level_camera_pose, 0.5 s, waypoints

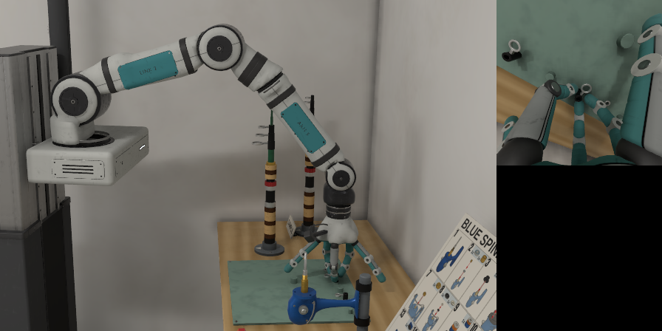R 220 658 1517, 0 100 0, 24 0 97, 19, tips 0 -17 147, 113 -36 129, 10 14 147, -10 14 147, -113 -36 129. Camera 681, 0 25 97, 100 -1 0
R555664629500600500524500597019t500500500i500500500m500500500r500500500l500500500

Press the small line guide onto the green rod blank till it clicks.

R555662629500600500524500597000t500509497i496501503m494492497r505494497l502501502
